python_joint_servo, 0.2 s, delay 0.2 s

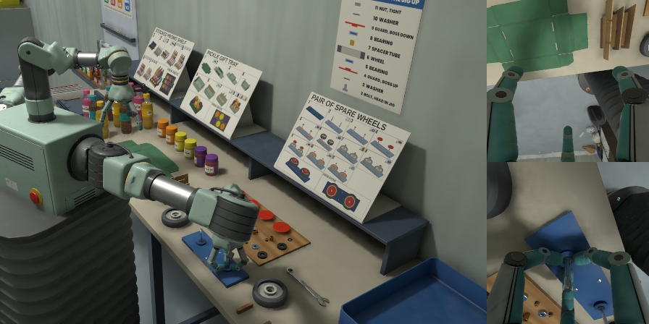R joints 82 93 -111 131 -133 80 101, 261 -434 11, 0 0 -100, -14 99 0, 18, tips 0 -17 133, 15 9 133, -15 9 133. L joints 108 40 -95 104 -113 114 -64, 479 191 250, 0 0 -100, 0 -100 0, 142, tips 0 82 147, 71 -41 147, -71 -41 147. Torso joints 409. Base. Camera -640 -1026 923, 76 46 -46, 54 -84 4
right.servo_j([1.430, 1.615, -1.942, 2.284, -2.320, 1.398, 1.768])
right.gripper.move(0.018)
right.move_thumb(0.000, -0.017, 0.133)
right.move_index(0.015, 0.009, 0.133)
right.move_middle(-0.015, 0.009, 0.133)
left.servo_j([1.879, 0.696, -1.651, 1.810, -1.974, 1.996, -1.118])
left.gripper.move(0.142)
left.move_thumb(0.000, 0.082, 0.147)
left.move_index(0.071, -0.041, 0.147)
left.move_middle(-0.071, -0.041, 0.147)
torso.move(0.409)
base.move(0.000, 0.000, 0.000)

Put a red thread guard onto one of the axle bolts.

right.servo_j([1.480, 1.663, -1.842, 2.331, -2.278, 1.548, 1.675])
right.gripper.move(0.019)
right.move_index(0.015, 0.008, 0.133)
